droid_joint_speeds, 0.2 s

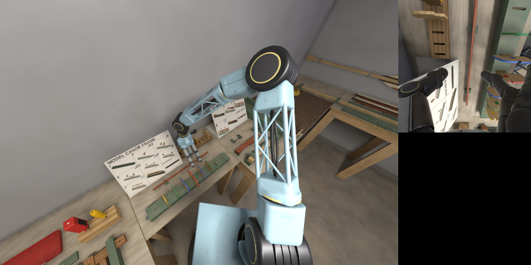R joints -4 44 46 114 -47 43 -147, 521 374 180, -1 0 -100, -70 -72 0, 72, tips 0 -49 176, 30 124 157, 0 46 178, -30 124 157. Torso joints 652. Base. Camera 19 214 951, 66 9 -74, 13 -99 0

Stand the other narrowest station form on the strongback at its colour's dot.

[0.20, 0.21, 0.00, -0.42, 0.04, 0.23, -0.45, 0.53, 0.000, 0.000, 0.000, 0.000, 0.000, 0.000, 0.000, 0.000, 0.000, 0.000, 0.000, 0.000, 0.000, 0.000, 0.000, 0.00]
